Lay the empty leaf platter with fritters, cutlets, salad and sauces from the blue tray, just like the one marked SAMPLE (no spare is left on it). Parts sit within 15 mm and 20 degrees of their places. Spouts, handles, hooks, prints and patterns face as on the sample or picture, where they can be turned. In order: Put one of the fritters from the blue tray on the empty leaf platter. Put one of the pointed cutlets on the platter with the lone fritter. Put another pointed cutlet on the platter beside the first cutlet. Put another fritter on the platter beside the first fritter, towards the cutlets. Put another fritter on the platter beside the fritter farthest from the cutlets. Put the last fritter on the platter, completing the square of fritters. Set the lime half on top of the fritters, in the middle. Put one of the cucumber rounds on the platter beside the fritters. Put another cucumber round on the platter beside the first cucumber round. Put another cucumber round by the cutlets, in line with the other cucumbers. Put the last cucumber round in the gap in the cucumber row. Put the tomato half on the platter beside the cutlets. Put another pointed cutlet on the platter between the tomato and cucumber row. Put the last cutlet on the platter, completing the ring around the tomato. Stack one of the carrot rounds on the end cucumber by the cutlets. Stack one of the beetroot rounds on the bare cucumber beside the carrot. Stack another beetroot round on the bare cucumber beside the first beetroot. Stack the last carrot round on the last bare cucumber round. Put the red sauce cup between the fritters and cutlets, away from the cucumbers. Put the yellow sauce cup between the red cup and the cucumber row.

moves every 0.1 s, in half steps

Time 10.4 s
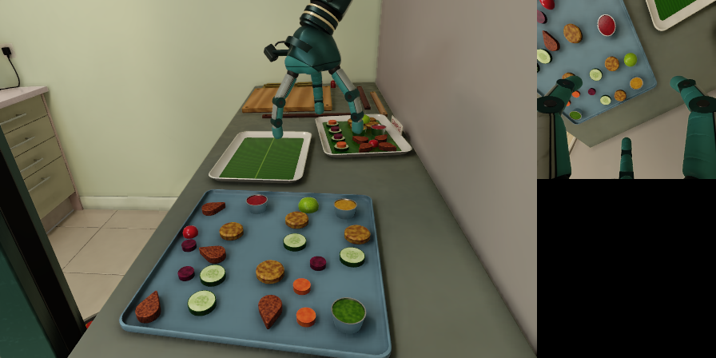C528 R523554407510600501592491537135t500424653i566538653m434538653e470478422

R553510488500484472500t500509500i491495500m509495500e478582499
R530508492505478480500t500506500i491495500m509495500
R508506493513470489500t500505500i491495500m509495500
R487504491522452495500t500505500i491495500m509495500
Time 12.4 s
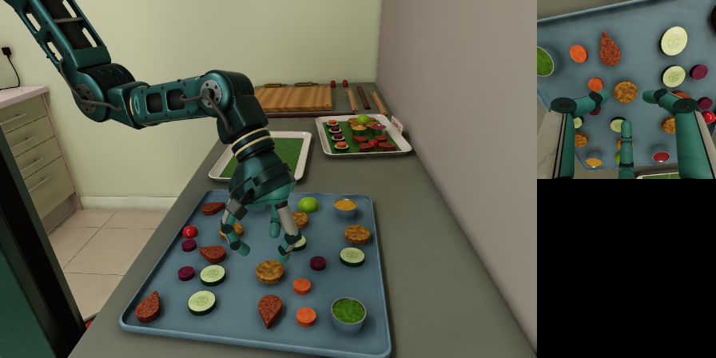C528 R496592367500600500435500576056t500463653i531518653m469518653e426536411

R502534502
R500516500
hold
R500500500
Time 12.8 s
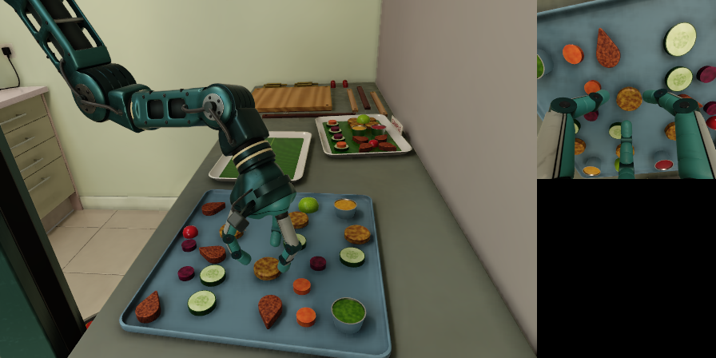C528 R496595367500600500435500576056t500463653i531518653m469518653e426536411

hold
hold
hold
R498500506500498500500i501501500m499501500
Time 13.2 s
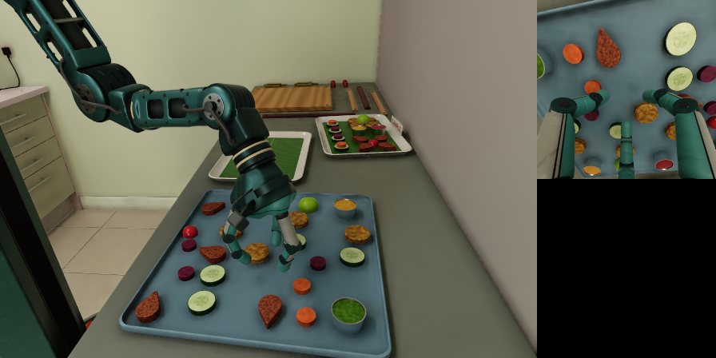C528 R496595367500600500435500576056t500463653i531518653m469518653e426536411

R493500513500494500500t500498500i502501500m498501500
R486500527500488500500
R480500537500484500500
R479500544500482500500
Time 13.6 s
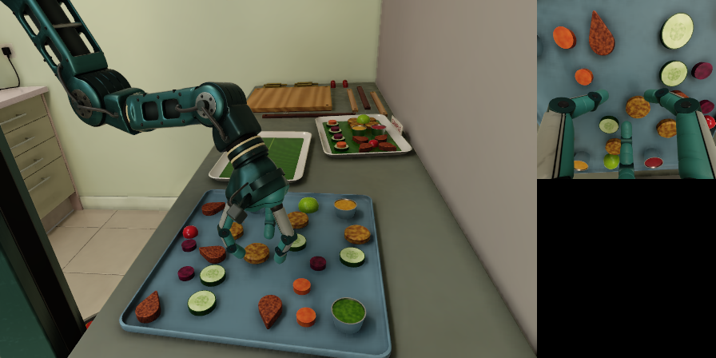C528 R493595373500600500429500570060t500461653i533519653m467519653e422539414

R479500542500482500500
R486502531500486500500
R491502519500492500500
hold
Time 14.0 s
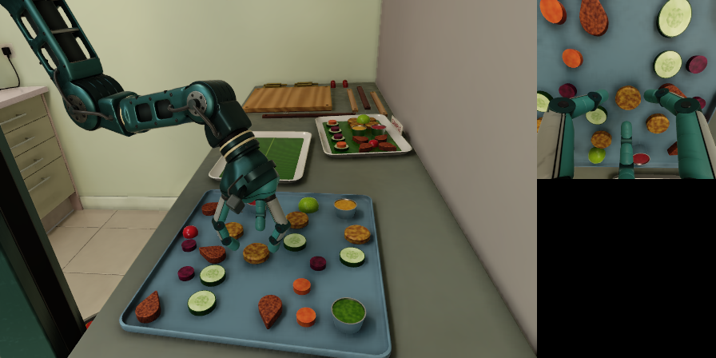C528 R490595378500600499423501564060t500461653i533519653m467519653e417542418

hold
hold
R500516500
R498532500
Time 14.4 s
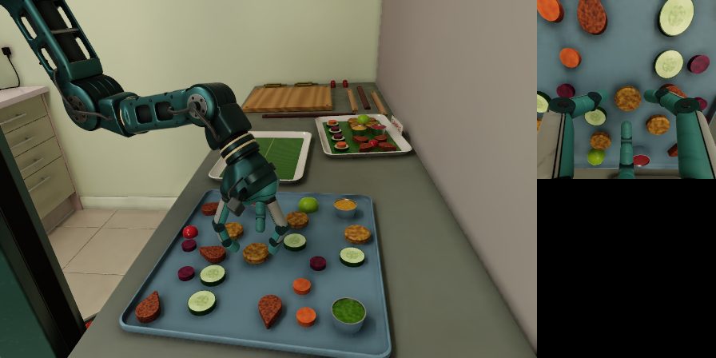C528 R490597378500600500423500564060t500461653i533519653m467519653e417542418

R498536500
R500530500
R500522500
R500516500
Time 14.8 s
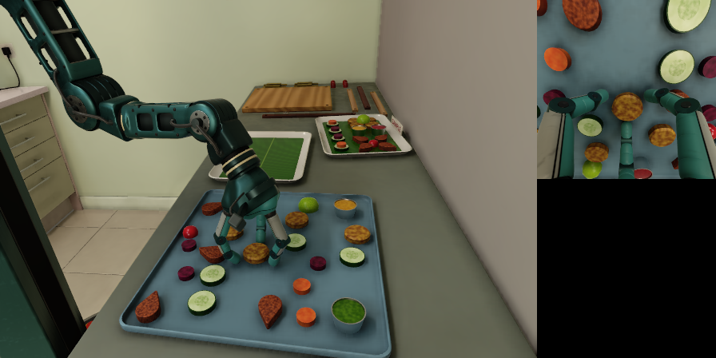C528 R490603378500600500423500564060t500461653i533519653m467519653e417542418

R500508500
Rm499500500
R500504500502500502500i501500500
Rt500503500i497498500m503498500
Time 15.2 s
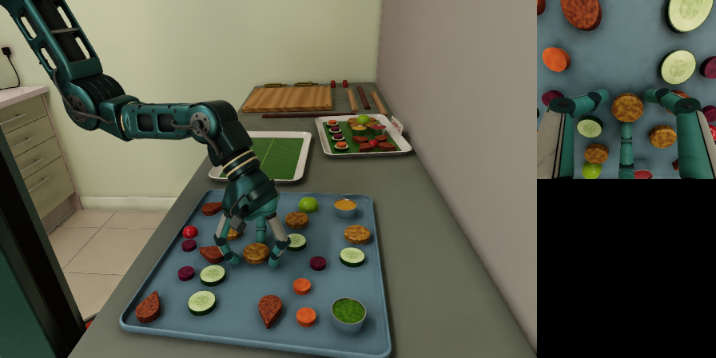C528 R490603378500600500423499564060t500461653i533519653m467519653e417542418

Rt500506500i495497500m505497500
hold
Rt500506500i495497500m505497500
Rt500506500i495497500m505497500
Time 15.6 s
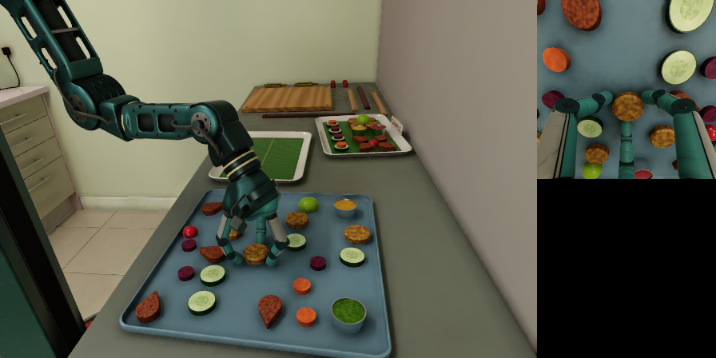C528 R490603378500600500423500564048t500468653i528516653m472516653e418541418

Rt500506500m505497500
Rt500506500i499500500m501500500
Rt500502499i496498499m504498499
Rt500505498i492495497m508495497
Ri491495497m509495497
Rt500505498
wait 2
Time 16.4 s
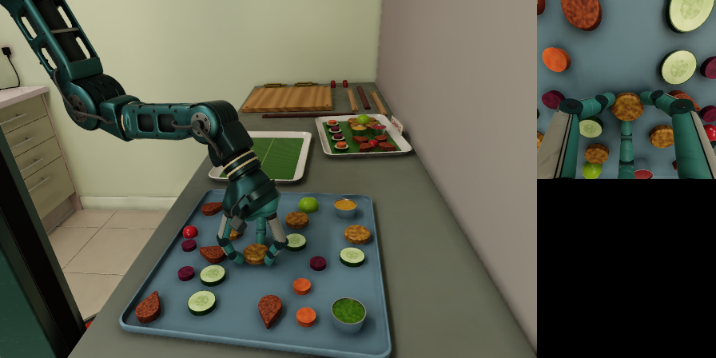C528 R490603378500600500423500564042t500472652i527515652m474515653e417542418

R498494502
R498482504500498500500
R501462512
R502448528500494500500
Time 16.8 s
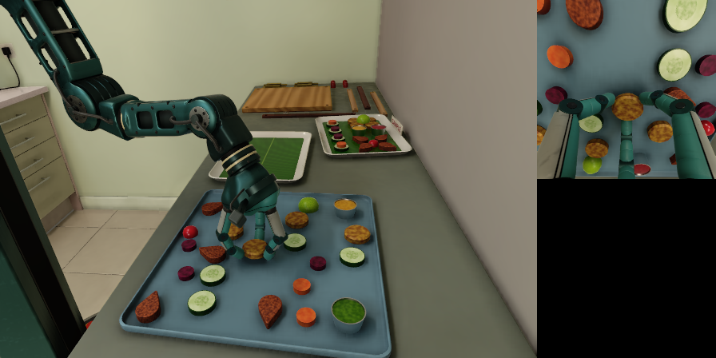C528 R490600379500600501422500563042t500472652i526515652m475515652e417542418

R504450564500488500500
R509462600500480500500
R508480624500476500500
R511492630502474498500
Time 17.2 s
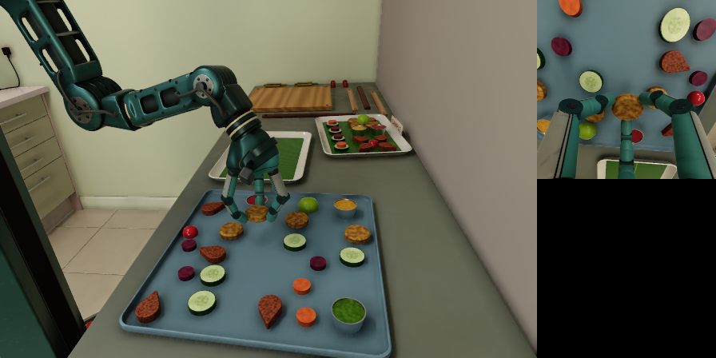C528 R492591397500600500415500553041t500472652i526515652m475515652e414544425

R509500630502474498500
R511500628502474500500
R511500630502474500500
R511500630502476498500
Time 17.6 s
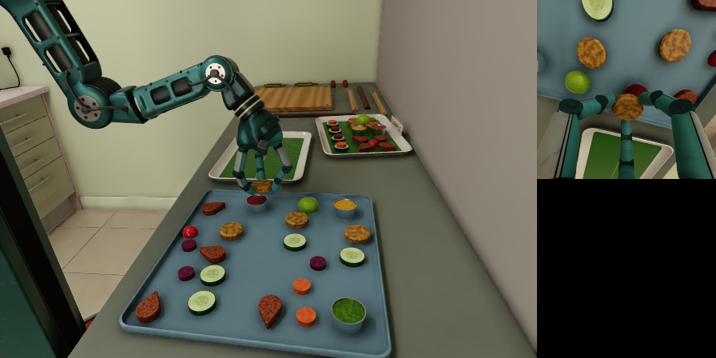C528 R494591424501600501407501536041t500472652i526515652m475514652e412545432

R511502630502476498500
R511502630502474500500
R511500630502474500500
R511498630502474498500
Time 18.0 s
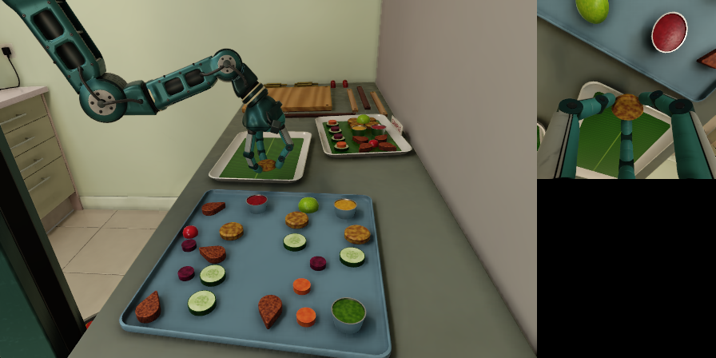C528 R496592451501600501402501519040t500472652i525515652m475514652e414544439

R511500630502474498500
R511500630502474498500
R511500630502474498500
R509498630502474498500
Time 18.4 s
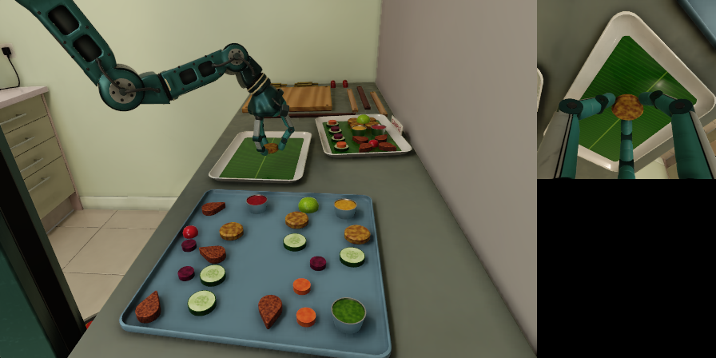C528 R498592478503600501400503500040t500472652i525515652m475514652e419541449

R509498630502476498500
R511500630502476498500
R510504626502476498500
R510508618502476498500
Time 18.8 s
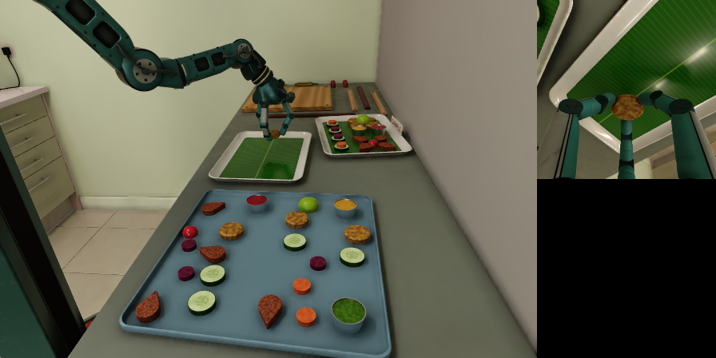C528 R500592505503600502402504483040t500472652i525515652m475514652e427533462

R506514596502480498500
R507520572502486500500
R503522542500492500500
R501518518
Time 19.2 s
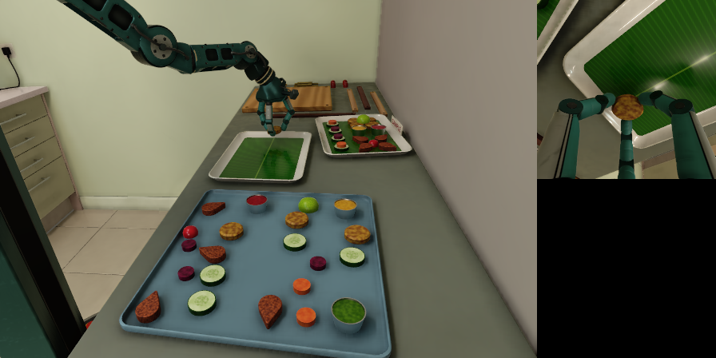C528 R501596521503600503404504472040t500472652i525515652m475514652e433523472

R498514504
R502504500502500500500
hold
hold
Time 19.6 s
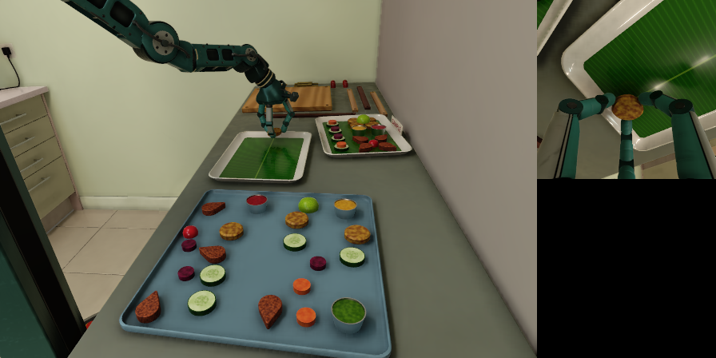C528 R501597521503600503404504472040t500472652i525515652m475514652e434522473

R500512498
R500520498500500498500
R500522500
R500520502
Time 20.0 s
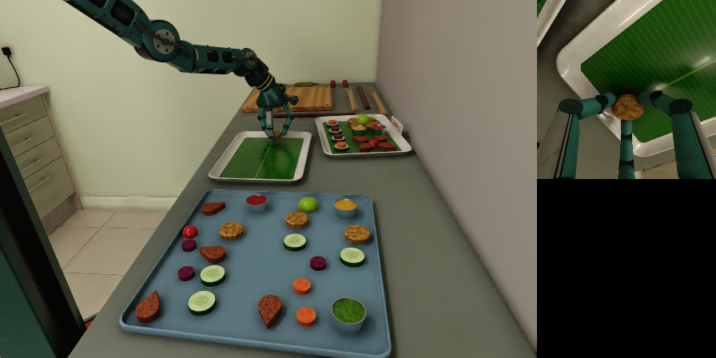C528 R501600521504600503404505472040t500472652i525515652m475514652e435521474

R500514500i495496498m505496498
R500510500t500503499i496497499m504497499
Rt500501500i499499500m501499500
Rt500499500i501500500m499500500
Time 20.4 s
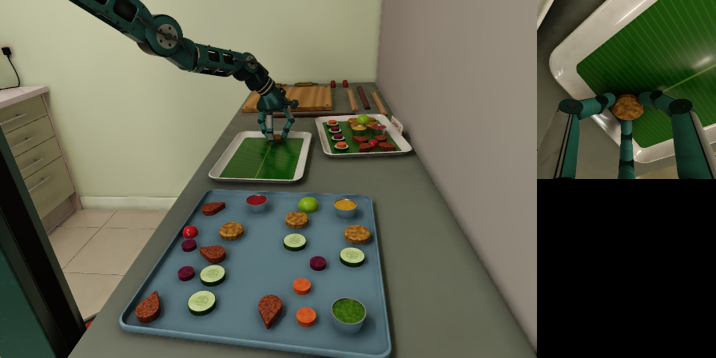C528 R501603521504600503404505472041t500472652i526515652m475514653e436519475

Rt500499500i501501500m499501500
Rt500498500i502501500m498501500
Rt500497500i502501500m498501500
Rt500495500i504502500m496502500
Rt500495500
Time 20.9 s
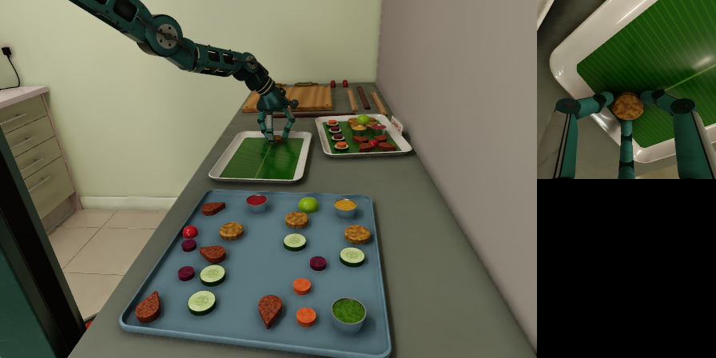C528 R501603521504600503404505472048t500468652i529517653m472516653e436519475

Ri502501500
hold
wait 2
R500492500
R500478498
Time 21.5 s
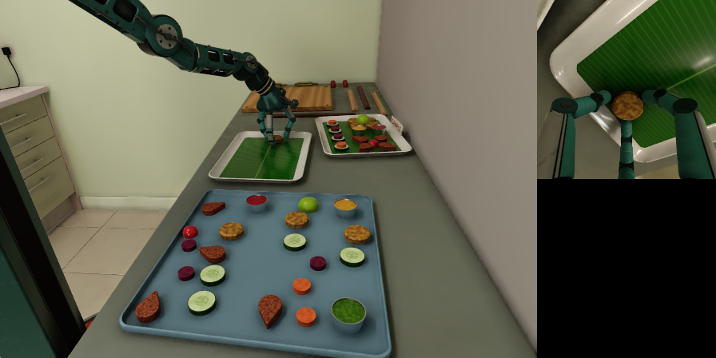C528 R501602521504600503404505472054t500465652i531518653m470517653e436519475

R495460488500502500500
R490448471500504500500t500503500i497498500m503498500
R476456437500510502500t500502500i497498499m503498499
R466470408500516502500t500501500i499499500m501499500
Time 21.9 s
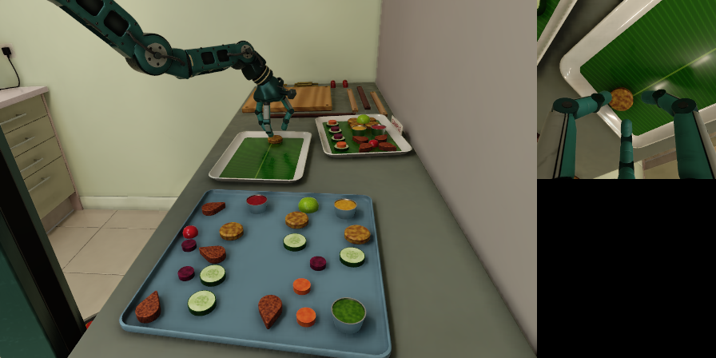C528 R499593515504600503403505475049t500467652i529517653m472516653e428529467

R456486387500518504500t500501500i499499500m502499500
R454496377498520504500t500504499i495497499m506497499
R453502371498522502500t500503500i498499500m502499500
R453502371498522502500t500503499i496498499m504498499
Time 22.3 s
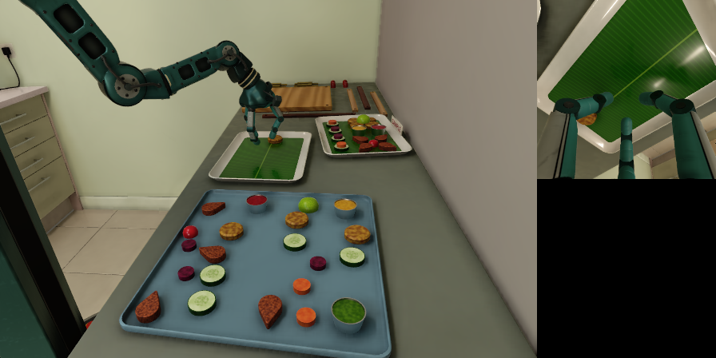C528 R490591491503600503401504489042t500470652i525515652m475514652e415542451

R453500371498522502500t500500501i501500500m498501500
R453500371498522502500
R453502371498522502500
R453502371498522504500
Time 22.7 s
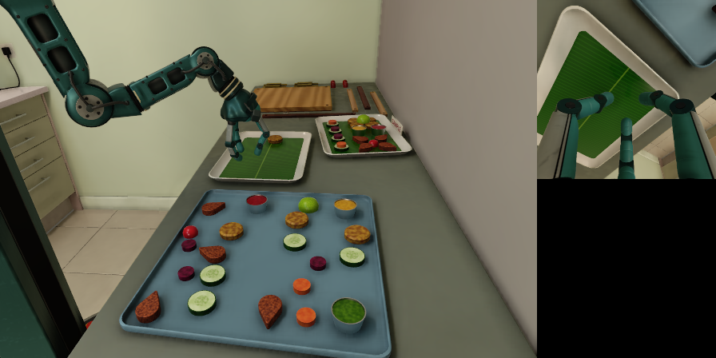C528 R480592464502600502400502504044t500470653i526515652m474515652e401547439

R453500373498522504500
R453500373496522502500
R454502375496520502500
R456506379498520502500
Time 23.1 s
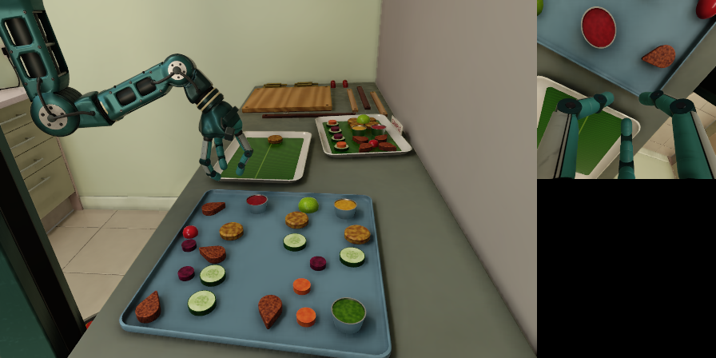C528 R470592438501600501402501519044t500470653i526515652m474515652e388549433

R463510398498518502500
R471514420496514500500
R481516449496508500500
R490516473498504500500
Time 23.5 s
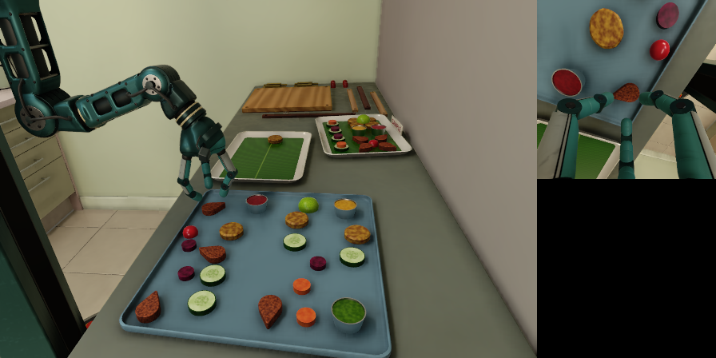C528 R464594420500600500404500529044t500470653i526515652m474515652e382549433

R497512490
hold
hold
hold
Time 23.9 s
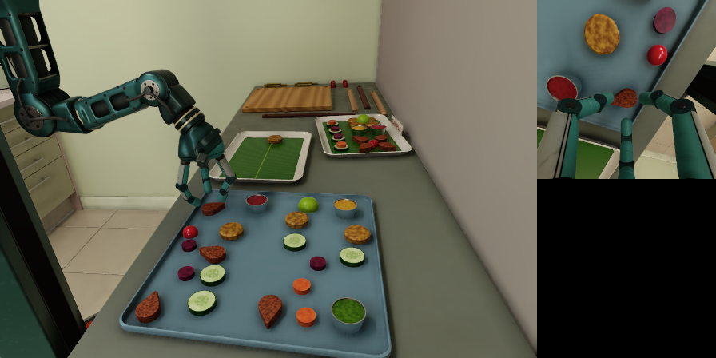C528 R463596419500600500405500530044t500470653i526515652m474515652e382549433

R500514500
R500528500
R500532500
R500526502
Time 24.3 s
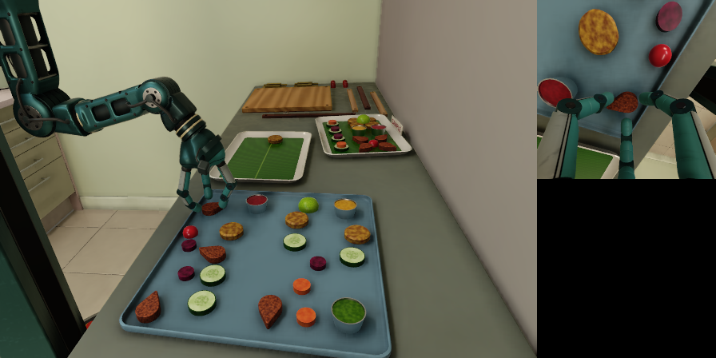C528 R463600419500600500404500530044t500470653i526515652m474515652e381549433

R500520502
R500514500t500504499i499499500m502499500
R500508500t500506499i497498500m504498500
Rt500506500
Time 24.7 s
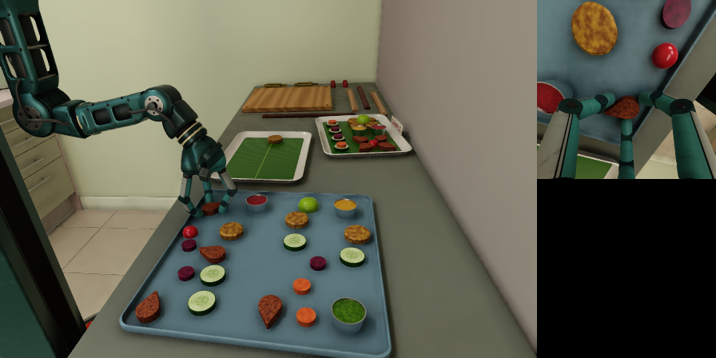C528 R463603419500600500405500530040t500473652i525514652m475514652e381548433

R500500500t500504500i497498500m504498500
Rt500504500i497498500m504498500
Rt500500499i497498500m499500500
Rt500502499i499499499m502499499
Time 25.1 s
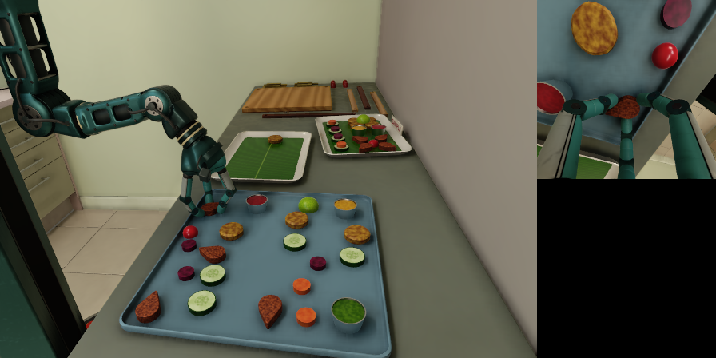C528 R463603419500600500405500530035t500476652i522513652m477513653e381548433

Rt500505498i495497498m507496497
R500498500t500504499i497498499m506497498
R500490500
R502480502
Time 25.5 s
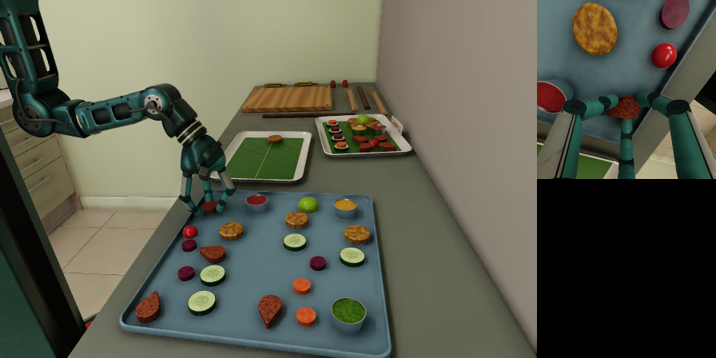C528 R463602419500600500405500530033t500477652i522513652m478513652e381548433

R507464508i496498498
R515450519
R535454546500498500500
R555466572500496502500t500504499m505497498
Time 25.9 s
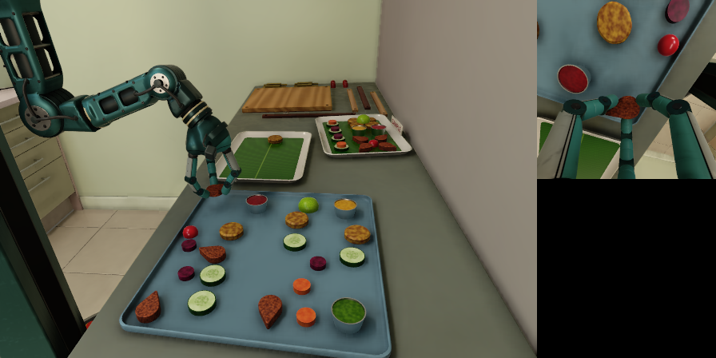C528 R468593426501600500404501529033t500477652i522513652m478513652e385549433

R570482592500494502500
R575494597500494500500i496498499
R575500597502494500500m506496498
R573500597502494500500i495497498
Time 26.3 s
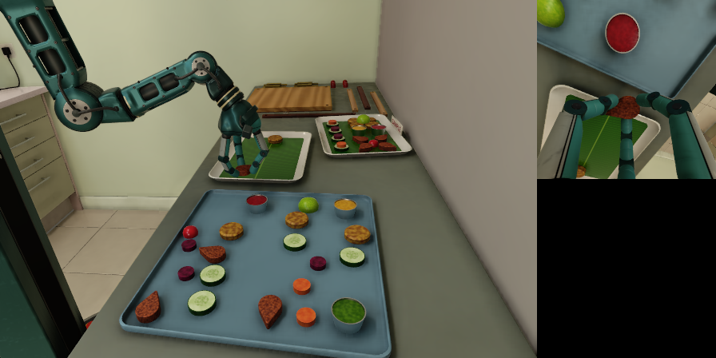C528 R483592446500600500403500525032t500477652i522513652m478513652e401547435

R575498597500494500500t500504498
R575500597500494498500
R572504593502494498500
R566510588
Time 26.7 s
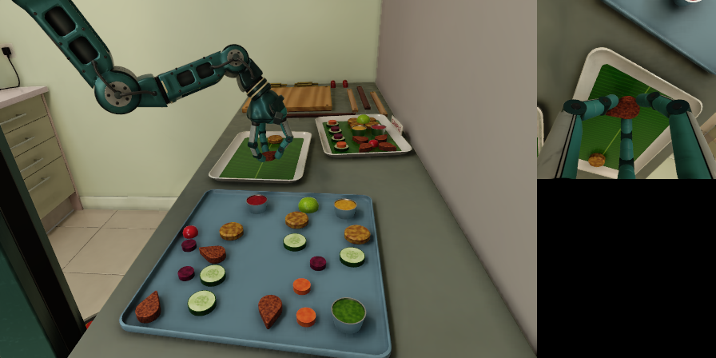C528 R498593465500600500402500521032t500477652i522512652m478513652e418542444

R555516572502496500500
R540520553
R522522529
R509518511500498498500
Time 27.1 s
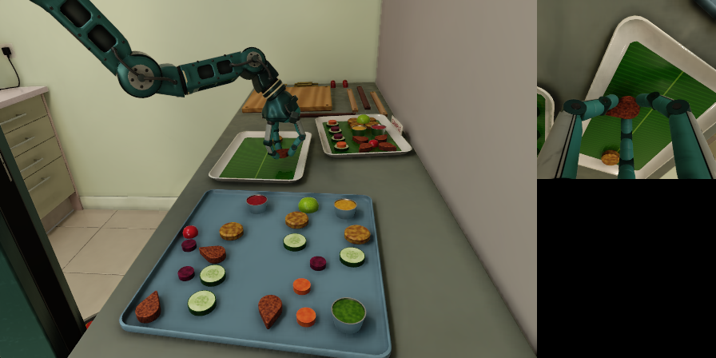C528 R505597475499600500402499519032t500477652i522512651m478513652e428536451

R502510502
hold
hold
R500512498
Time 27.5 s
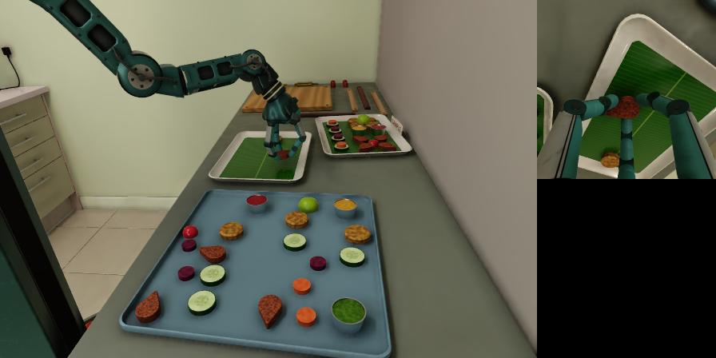C528 R506597475500600500402500519032t500477652i522512651m478513652e428535452

R502522498
R502522498
R502518500
R500516500i495498498m507496497
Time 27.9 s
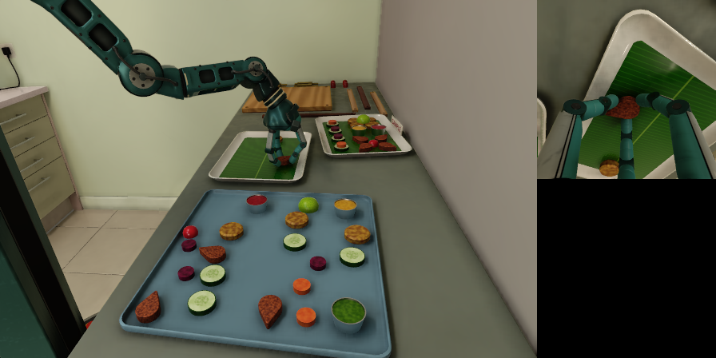C528 R506602475500600500402500519032t500477652i522512651m478513652e429535452

R500510500t500503499i496498499m505497498
R500504500t500501500i499499500m502499500
R500502500t500499500i501500500m499500500
Rt500499500i501501500m499501500
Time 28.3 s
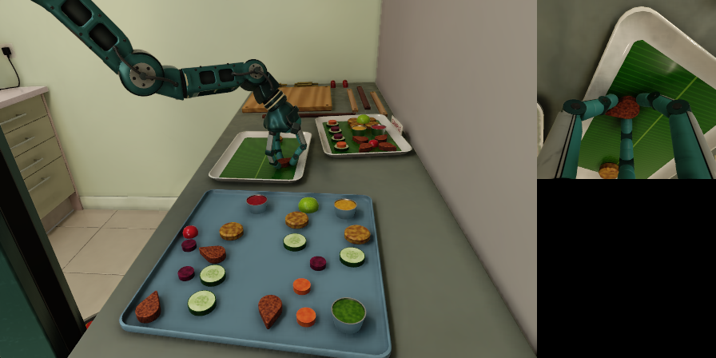C528 R506603475500600500402500519034t500476652i523513652m477513653e429535452

Rt500498500i502501500m498501500
Rt500497500i502501500m498501500
hold
Rt500497500
Rt500497500
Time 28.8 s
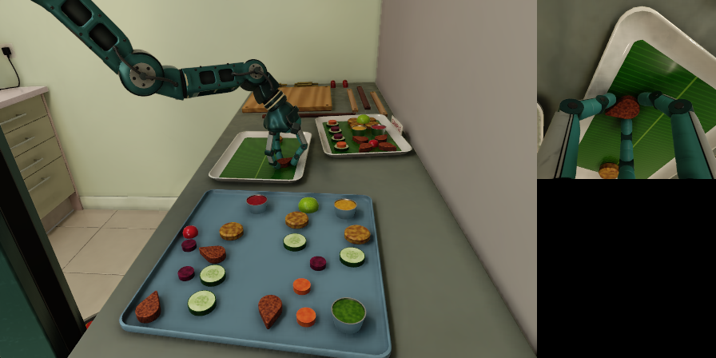C528 R506603475500600500402500519040t500473652i524514652m475514653e429535452

Ri501501500
hold
hold
R500490500
R498478498500502500500
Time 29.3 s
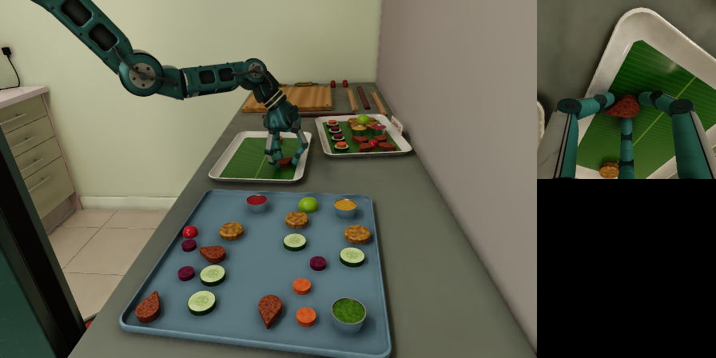C528 R506602475500600500402500519042t500471652i525515652m475515653e429535452

R493460488500506500500
R486448471500514500500t500498500i502501500m498501500
R472454436500532500500
R455470403500550502500
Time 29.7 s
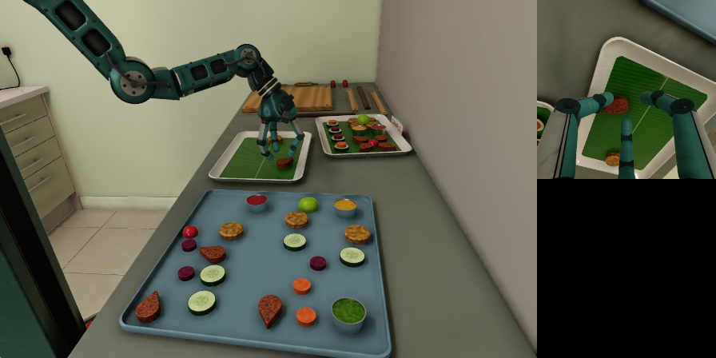C528 R502593466500600500406500534045t500469652i527516652m473515653e425538449

R446486381500560502500
R446496375500562500500
R443502373500564500500
R443502373498564502500
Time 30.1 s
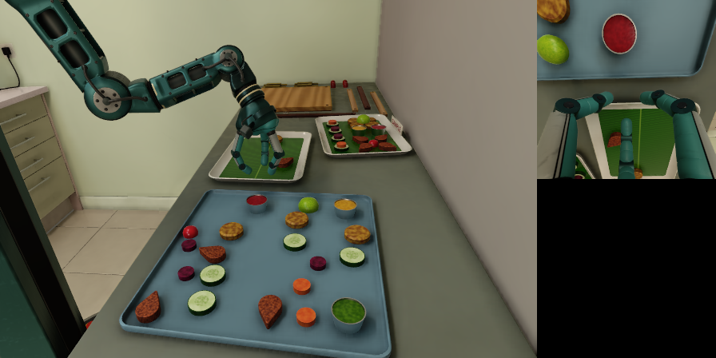C528 R490592441501600501430500571046t500469652i527516652m473516653e415544440

R443500373498564502500
R444500375498564502500
R444500375498564500500
R443502373498564500500
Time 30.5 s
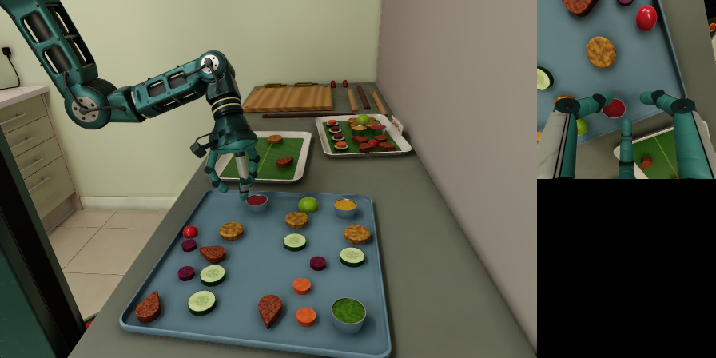C528 R479592415501600501468500595046t500469652i527516652m473516653e408546433

R443502373498564502500
R443500373498564502500
R445500373498564500500
R445500373498564500500
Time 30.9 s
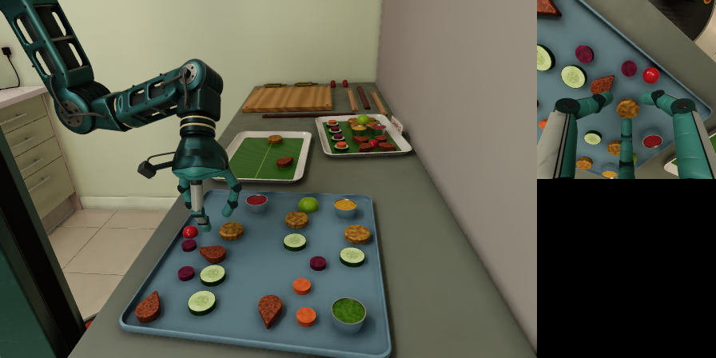C528 R467592389501600501514499599046t500469652i527516652m473516653e407546427

R443500373498564502500
R443500373498562502500
R446502377498562500500
R450506383498558500500
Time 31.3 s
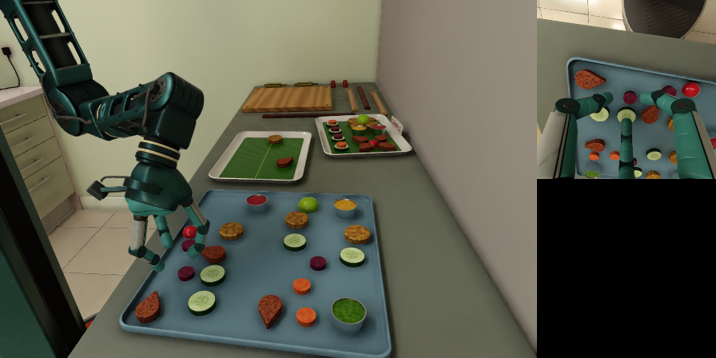C528 R456592364501600500555499583046t500469652i527516652m473516653e411544417

R457510403500550502500
R467512426500538502500
R479514455498524500500
R490514477498510500500
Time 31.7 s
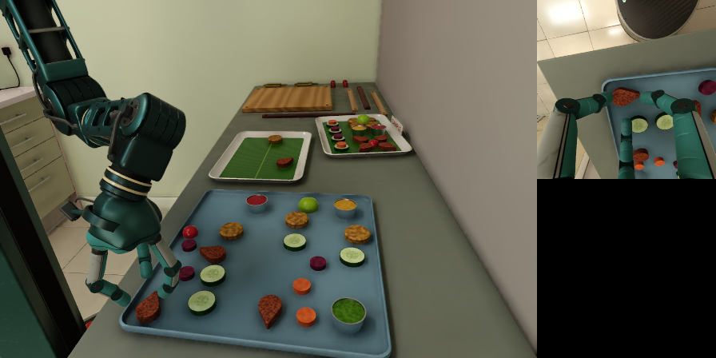C528 R449595350500600501573499568046t500469652i527516652m473516653e414540407

R497510492498504500500
hold
hold
R500514502
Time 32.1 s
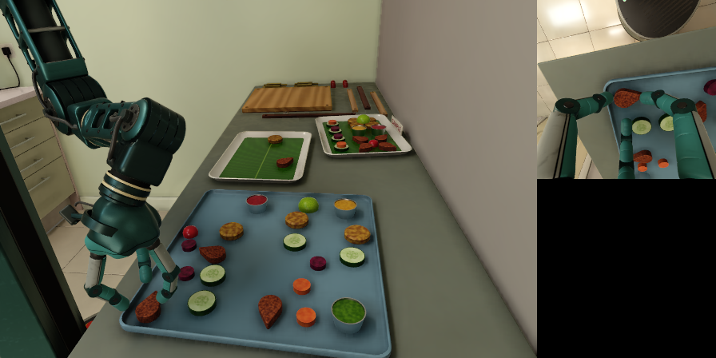C528 R449596349500600500574500567046t500469652i527516652m473516653e414540407

R498526500
R498532500500498500500
R500526500
R500520502
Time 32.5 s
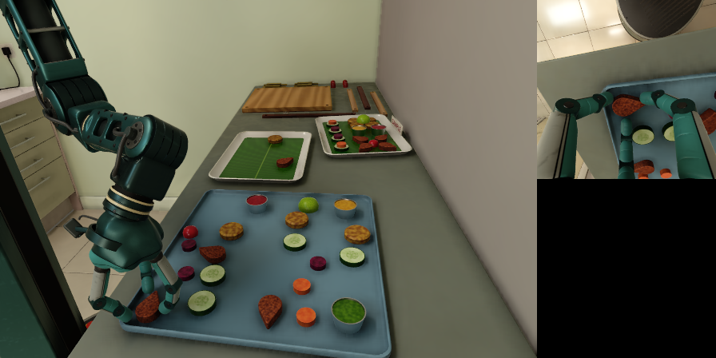C528 R449602350500600500574500568046t500469652i527516652m473516653e414540407

R500514502t500502500i498499500m503498500
R500508500t500504500i496498500m505497500
Rt500504500
Rt500504500i496498500m505497500
